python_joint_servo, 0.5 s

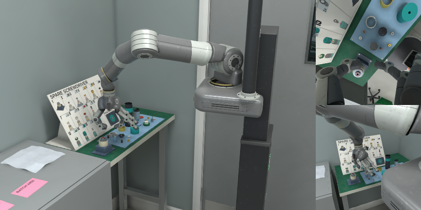R joints -47 72 -60 102 57 64 96, 603 19 92, 1 -5 -100, -93 -36 1, 32, tips 0 -29 158, 30 125 157, 0 26 161, -30 125 157. Torso joints 852. Base. Camera -200 1776 899, 29 -90 -34, -95 -30 0
arm.servo_j([-0.824, 1.263, -1.042, 1.787, 1.002, 1.123, 1.674])
arm.gripper.move(0.032)
arm.move_thumb(0.000, -0.029, 0.158)
arm.move_index(0.030, 0.125, 0.157)
arm.move_middle(0.000, 0.026, 0.161)
arm.move_ring(-0.030, 0.125, 0.157)
torso.move(0.852)
base.move(0.000, 0.000, 0.000)

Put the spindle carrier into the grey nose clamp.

arm.servo_j([-0.696, 1.283, -0.981, 1.775, 1.064, 1.111, 1.563])
arm.gripper.move(0.033)
arm.move_thumb(0.000, -0.030, 0.158)
arm.move_middle(0.000, 0.027, 0.160)
arm.move_ring(-0.030, 0.124, 0.157)
